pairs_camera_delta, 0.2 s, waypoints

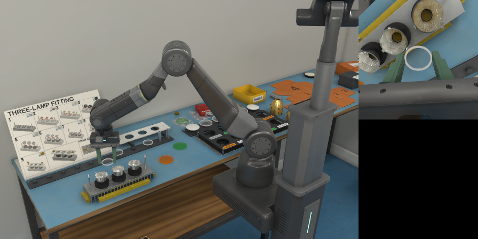R -291 164 1566, 1 89 46, -100 4 -6, 47. Base. Camera 975, -1 -89 -46

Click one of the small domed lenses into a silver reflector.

position x=-18 y=+25 z=-60 rotation rx=-0.2 ry=-0.7 rz=-0.5 grip=-10 | base forward=+0 left=+0 turn_left=-0.1
